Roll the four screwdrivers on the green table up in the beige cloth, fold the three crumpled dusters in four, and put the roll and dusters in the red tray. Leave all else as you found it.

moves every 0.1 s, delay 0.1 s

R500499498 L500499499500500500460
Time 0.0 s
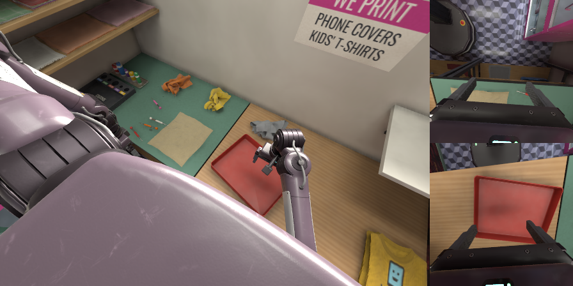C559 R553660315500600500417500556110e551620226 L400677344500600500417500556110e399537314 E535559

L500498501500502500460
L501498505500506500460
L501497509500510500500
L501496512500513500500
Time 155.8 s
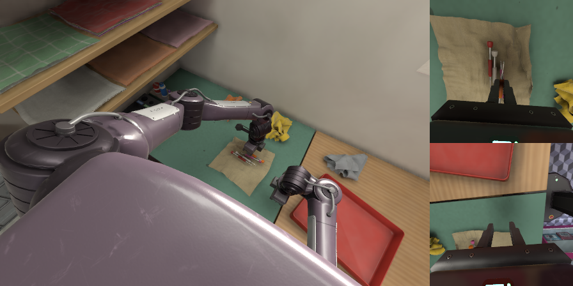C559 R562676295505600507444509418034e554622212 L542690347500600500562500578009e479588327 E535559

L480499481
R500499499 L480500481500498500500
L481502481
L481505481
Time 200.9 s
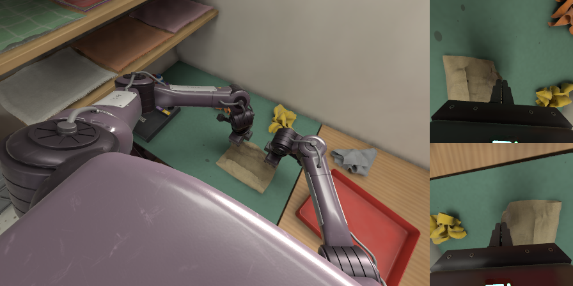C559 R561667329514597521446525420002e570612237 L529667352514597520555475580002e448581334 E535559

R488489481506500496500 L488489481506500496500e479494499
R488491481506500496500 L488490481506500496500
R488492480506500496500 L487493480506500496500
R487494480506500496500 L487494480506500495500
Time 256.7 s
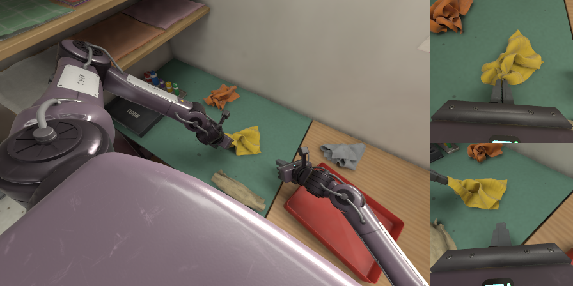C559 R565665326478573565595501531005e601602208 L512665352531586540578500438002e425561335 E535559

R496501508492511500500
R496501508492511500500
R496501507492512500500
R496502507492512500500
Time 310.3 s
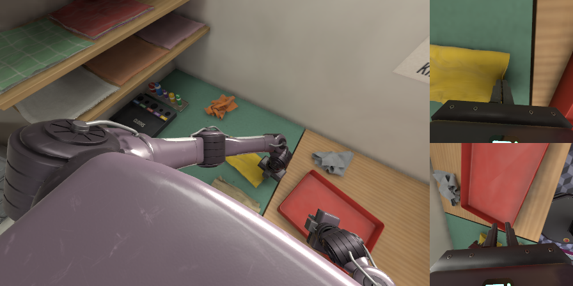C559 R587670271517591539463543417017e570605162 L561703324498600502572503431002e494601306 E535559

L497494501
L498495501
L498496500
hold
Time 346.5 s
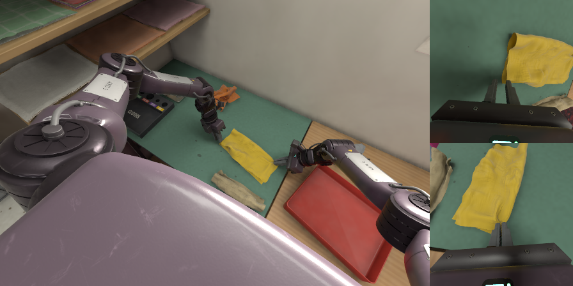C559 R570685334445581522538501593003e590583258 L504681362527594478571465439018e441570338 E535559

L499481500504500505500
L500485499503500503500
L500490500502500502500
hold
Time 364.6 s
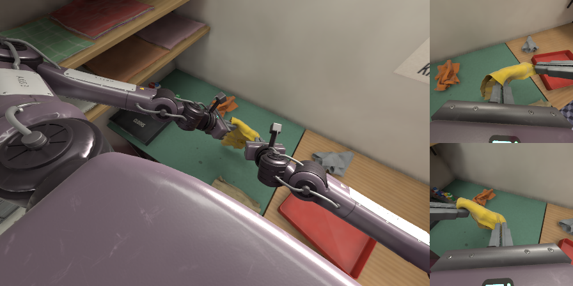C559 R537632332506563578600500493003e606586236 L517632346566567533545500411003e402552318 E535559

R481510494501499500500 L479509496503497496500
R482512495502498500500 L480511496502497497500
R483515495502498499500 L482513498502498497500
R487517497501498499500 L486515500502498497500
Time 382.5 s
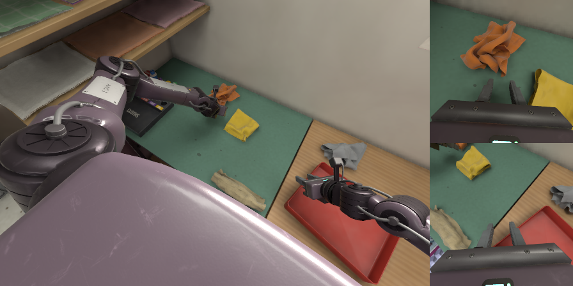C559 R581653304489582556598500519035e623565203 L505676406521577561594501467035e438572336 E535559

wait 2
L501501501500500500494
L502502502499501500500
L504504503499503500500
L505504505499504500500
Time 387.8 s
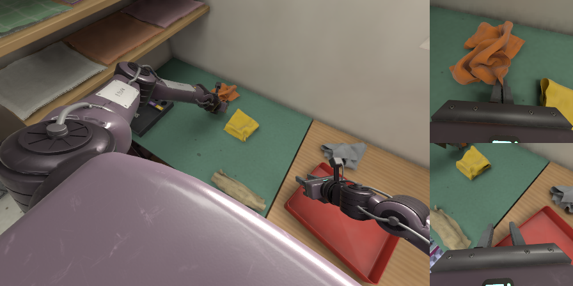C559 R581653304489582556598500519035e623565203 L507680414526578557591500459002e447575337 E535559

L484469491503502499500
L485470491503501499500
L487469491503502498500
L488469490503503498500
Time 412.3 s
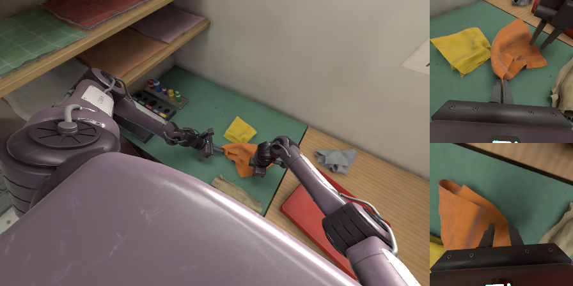C559 R549696328502600508482508402030e572598255 L509692352572569508510501400002e427576330 E535559

R500499498
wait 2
R500501499499500500500
R500504500498500501500
R500505502497500501500
R500505501496500501500
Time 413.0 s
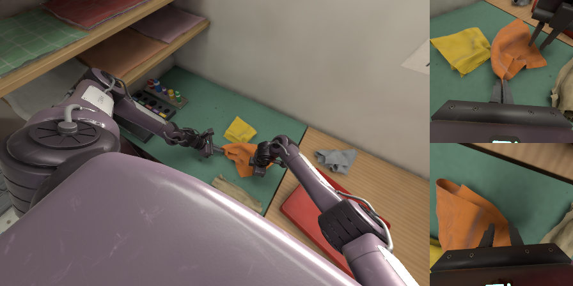C559 R549698328501600506482506402030e570597257 L509692352572569508510501400002e427576330 E535559

R499504499
R500502498499500500500
R501500498
hold
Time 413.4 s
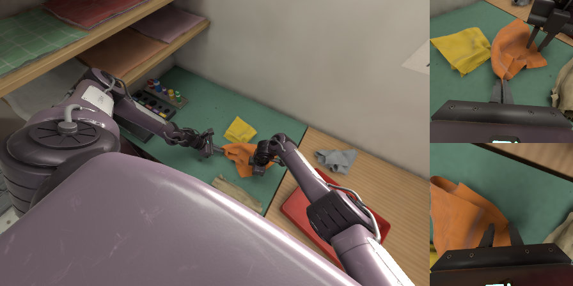C560 R549700329501600502482502402030e564595261 L509692352572569507510500400002e428576330 E535559

hold
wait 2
R500498497
R500497496
hold
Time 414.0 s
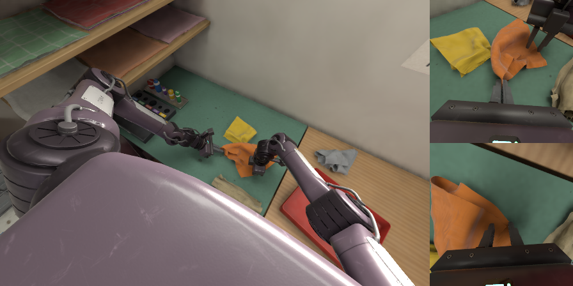C559 R549700329501600502482502402030e564595261 L509692352572569508510501400002e428576330 E535559

hold
hold
R500499498
hold
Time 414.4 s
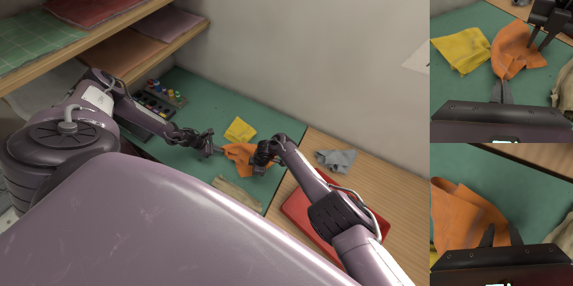C559 R549699329501600502482502402030e564595261 L509692352572569508510501400002e427576330 E535559

R500499498500500500496
hold
hold
hold
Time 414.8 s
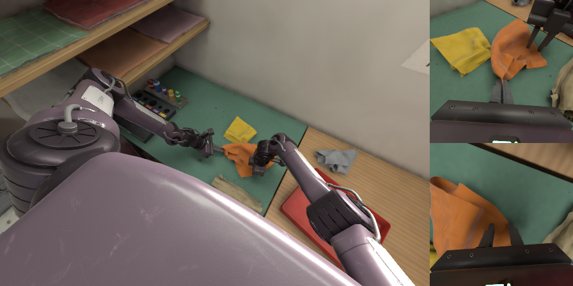C559 R549700329501600502482502402030e564595261 L509692352572569508510501400002e428576330 E535559

R500498498500500501496
hold
R500498498500500500496
hold
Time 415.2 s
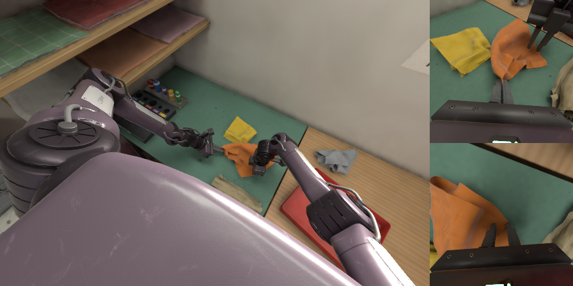C559 R549700329500600502482502402018e564595261 L509692352572569508510501400002e427576330 E535559

R500498497500500500496
hold
R501499497501500500496
hold
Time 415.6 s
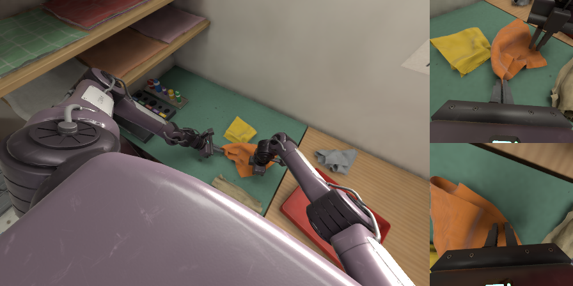C559 R549699329500600502482502402010e564594261 L509692352572569508510501400002e428576330 E535559

R500499498500500500497
hold
R500498498500500500497
hold
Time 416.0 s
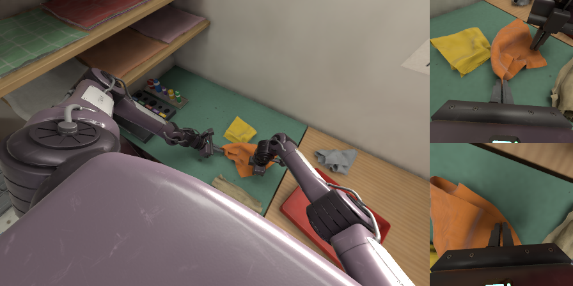C559 R549700329500600502482502402001e564595261 L509692352572569508510501400002e428576330 E535559

hold
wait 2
R500498498500500500506
hold
hold
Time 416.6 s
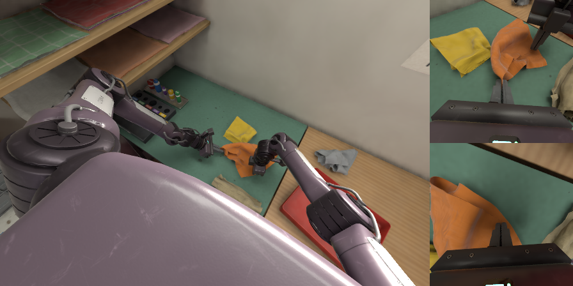C559 R549699329500600501482501402001e564595261 L509692352572569508510501400002e427576330 E535559

hold
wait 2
R501493499504500499492 L501495498
R501486497507499499500 L501490496
R502481493509498499500 L502484495
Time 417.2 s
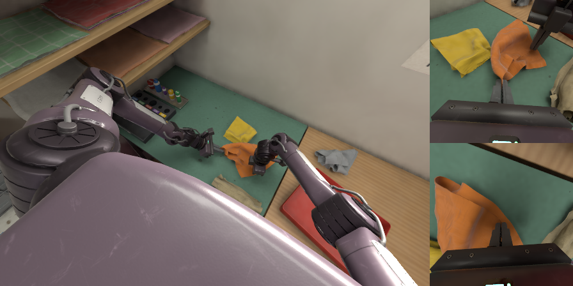C560 R549697329501600505483506402002e567596259 L509691351572569507510500401002e427575330 E535559

R502477492511498498500 L504480494499500500500
R501475493511498498500 L504479494
R501474494511497499500 L504479494
R502475493510497499500 L503480495500500499500
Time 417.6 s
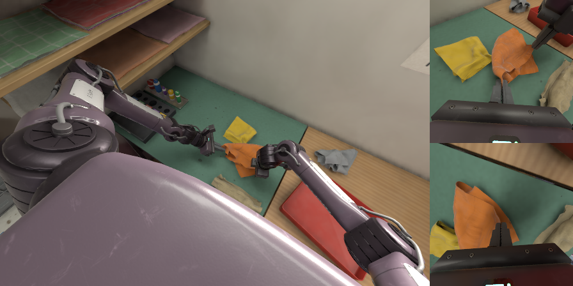C559 R549687327503598521486522403001e583599248 L510683350572569507510500401002e423570331 E535559

R503476492510498499500 L504480494500499498500
R504477491510498499500 L506479493
R505477490509497499500e523492482 L505478492501499499500
R506477489509497499500e522490483 L505478492
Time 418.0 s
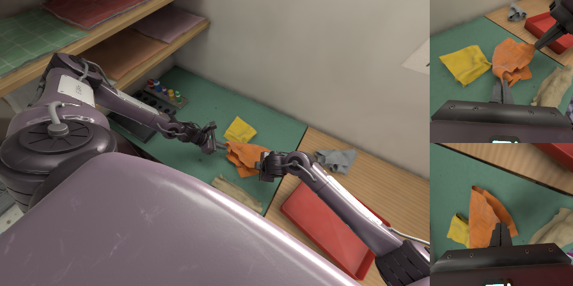C559 R551678324504594535489535407001e594598238 L512675348573568508511499401002e419566329 E535559

R506478490509498499500 L505480493500499499500
R504483492506499499500 L504485495
R503489495503499500500 L502490497
R501495498502499500500 L501496498
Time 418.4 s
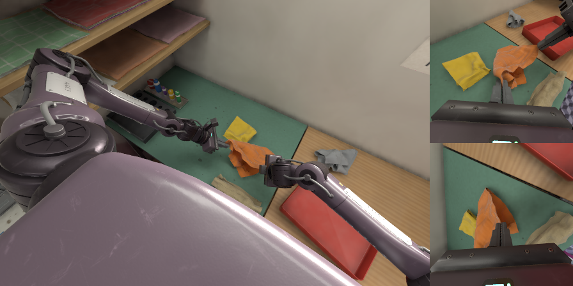C559 R553668320504589546493546412001e603595231 L514666346573567509513500401002e414562328 E535559

L501499498500500499500
hold
L500499498
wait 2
R501500498
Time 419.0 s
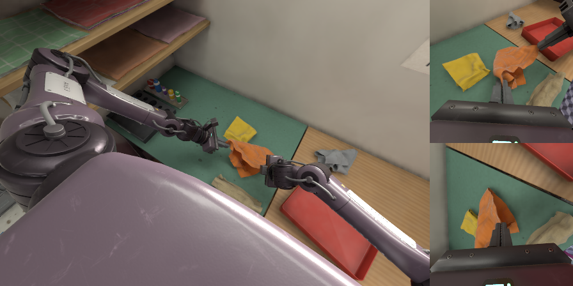C559 R553668320503588547494547412001e604594229 L514666345574567509513499401002e414562328 E535559

R501501499
hold
hold
hold
R501493497502500500500 L501493498
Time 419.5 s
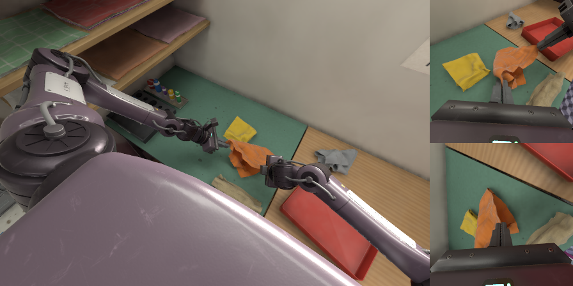C559 R553668320503588547494547412001e604594229 L514666345574567509513499401002e414562328 E535559

R503486495504500500500 L502487497500499499500
R505481494505499500500 L502482497501499499500
R506477493506498500500 L502478496501499498500
R506475494507499500500 L502476496
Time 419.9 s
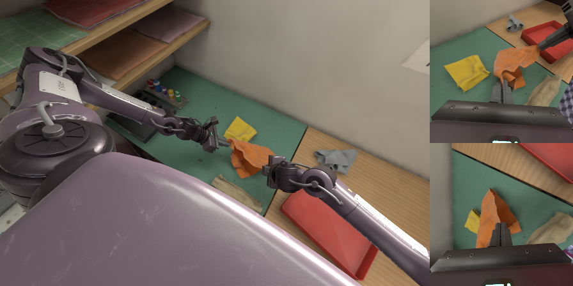C559 R554663318503586551494551414001e607592226 L515661344575566510514500401002e412560326 E535559

R506475494507499499500 L503476496500500498500
R506475494507498499500 L503476497500499497500
R505475493507498500500 L502476497500499497500
R505475493507499500500 L503476496501500497500
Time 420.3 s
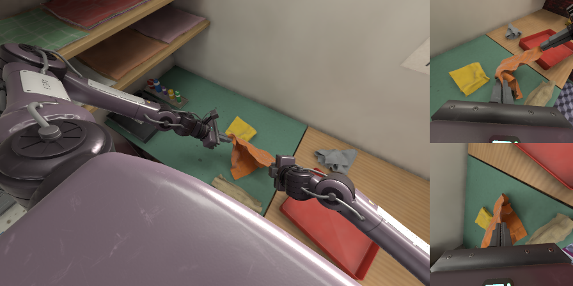C559 R557652316502580560497560420001e612588219 L516651344577563511515499401002e407556323 E535559

R506475493507499500500 L503476496501500498500
R506475493507499500500 L503476496500499498500
R506475493507498500500e509485484 L503476496500499498500
R506475494507498500500e509484484 L503476496501499498500
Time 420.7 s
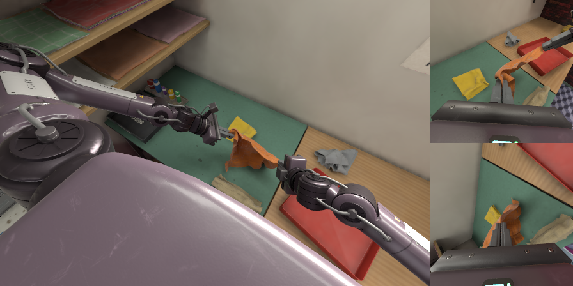C559 R559641314501574568498568426001e616582211 L517640343579560513516499401002e402554319 E535559

R506475494508499499500 L503476496501499497500
R505475493507499499500 L502476496
R505476493507499500500 L502477496500499498500
R504481495506499500500 L502483497500499498500
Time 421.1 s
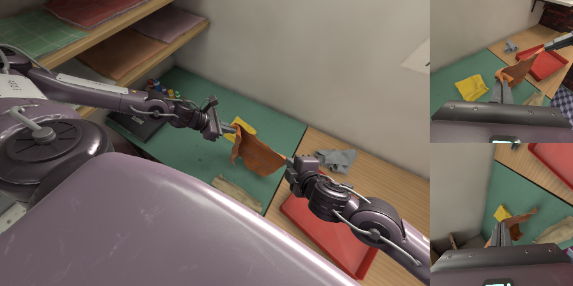C559 R562630311500566575500575434001e619576203 L518630342580558514517500402002e399551315 E535559

R503489496503499500500 L502489498
R501495498 L501494499
R501499499
hold
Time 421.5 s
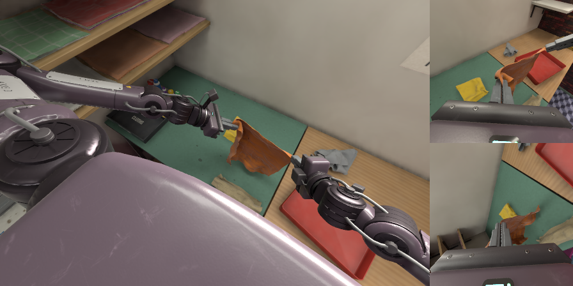C559 R563624310499562579501579438001e620574199 L519624341581556515518500402002e397550314 E535559

hold
hold
hold
hold
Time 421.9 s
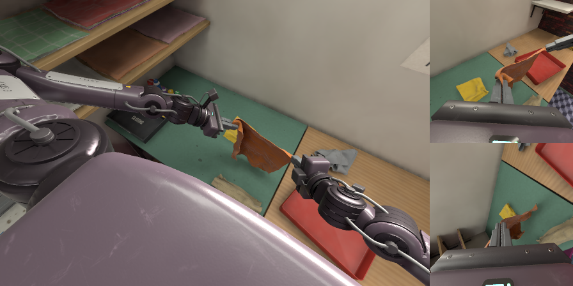C559 R563624310499562579501579438001e620573199 L519624341581556515518499402002e397550313 E535559

hold
hold
hold
hold
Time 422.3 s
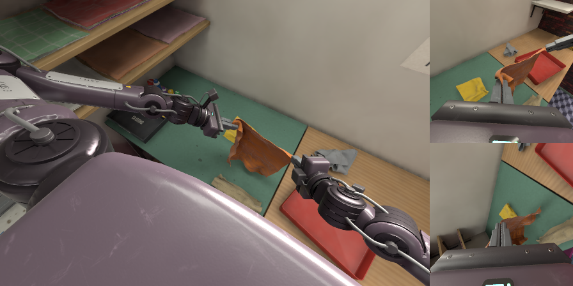C559 R563625310499562579501579438001e620574199 L519624341581556515518499402002e397550313 E535559

hold
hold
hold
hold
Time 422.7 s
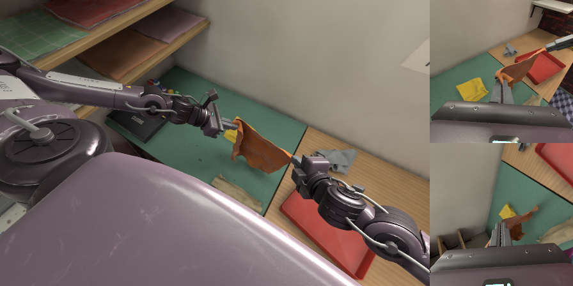C559 R563625310499562579501579438001e620574199 L519624341581556515518499402002e397550313 E535559

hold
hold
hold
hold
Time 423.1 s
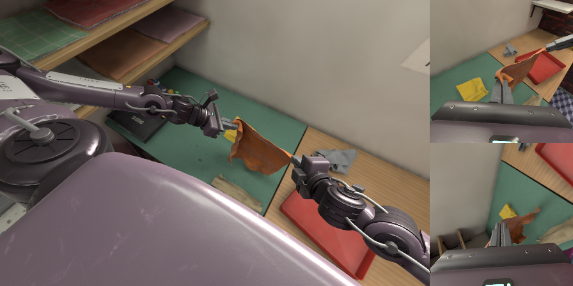C559 R563625310499562579501579438001e620574199 L519624341581556515518499402002e397550313 E535559

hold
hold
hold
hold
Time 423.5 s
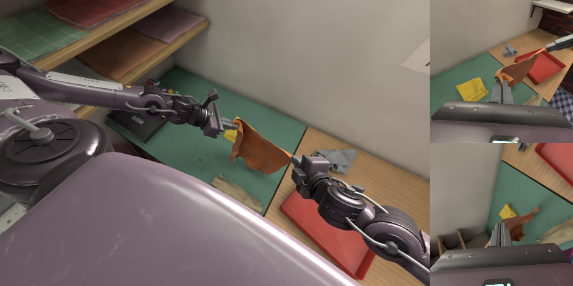C559 R563624310499562579501579438001e620574199 L519624341581556515518499402002e397550313 E535559

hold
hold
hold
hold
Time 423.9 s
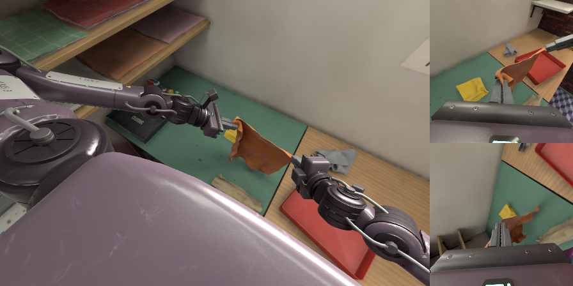C559 R563624310499562579501579438001e620574199 L519624341581556515518499402002e397550313 E535559

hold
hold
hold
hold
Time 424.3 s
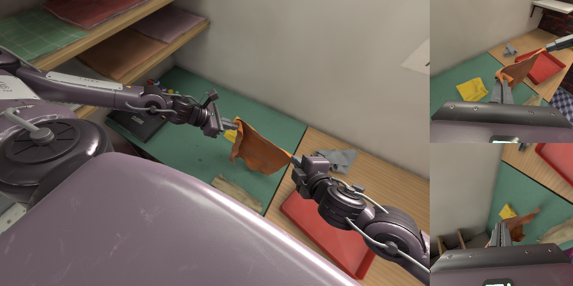C559 R563624310499562579501579438001e620574199 L519624341581556515518499402002e397550313 E535559

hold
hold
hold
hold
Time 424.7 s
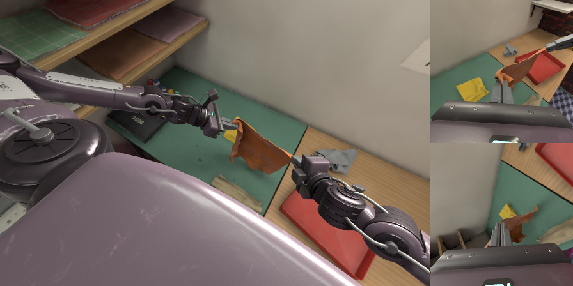C559 R563624310499562579501579438001e620574199 L519624341581556515518499402002e397550313 E535559

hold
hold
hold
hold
